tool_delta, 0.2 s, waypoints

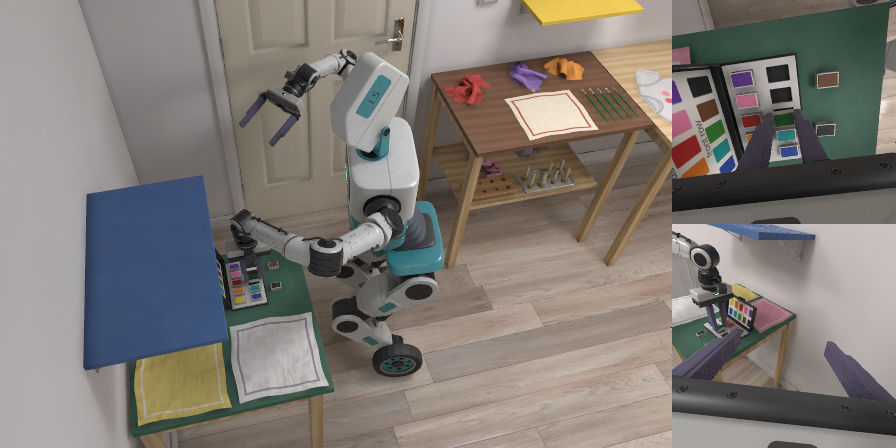R -241 1338 1531, -60 38 -70, -76 0 65, 128. L -245 1581 1130, 1 100 0, 97 -1 25, 31. Base. Camera 2419, 1 76 65, 100 -1 0

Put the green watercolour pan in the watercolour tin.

R500500500499499500500 L500500504501500500497
